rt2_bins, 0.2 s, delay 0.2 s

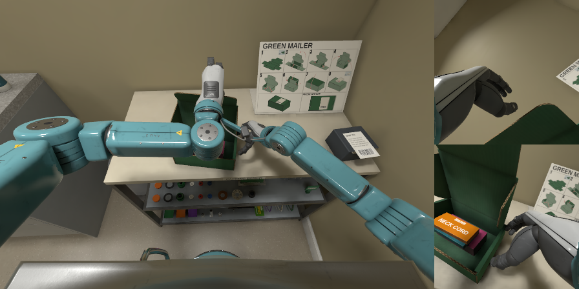R 510 -88 88, 4 43 -90, 100 -7 1, 70, tips 15 4 125, 21 90 125, 4 89 125. L 563 4 315, 87 0 -50, -50 0 -87, 26, tips 15 -26 124, 21 -67 126, 4 -67 125. Base. Head 0 54. Camera 117 0 623, 58 0 -81, 0 -100 0

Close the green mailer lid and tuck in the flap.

0 127 127 146 127 128 126 73 128 129 128 129 125 128 128 128 128 128 128 128 128 128 128 187 128 128 128 128 128 128 128 128 128 128 128 128 128 128
